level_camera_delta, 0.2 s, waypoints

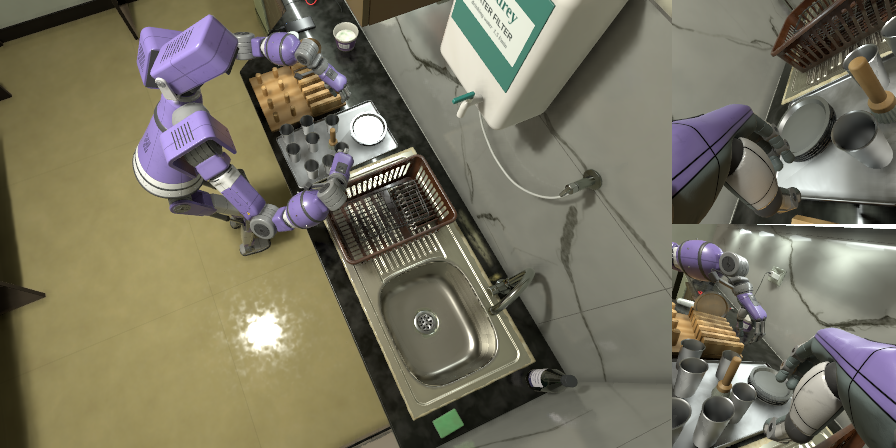R -17 1238 684, 0 90 43, 33 -41 85, 42, tips 15 18 125, 24 75 125, 7 75 125, -10 40 66. L -17 1326 1040, 19 98 9, -83 11 55, 27, tips 15 -25 124, 24 -68 125, 6 -68 125, -10 -40 66. Base. Camera 2293, -2 94 35, 100 2 0

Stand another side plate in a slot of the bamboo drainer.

R500500500500500500501t500500500i500500500m500500500r500500499 L552528443476493499500t500500500m500500499r500500500
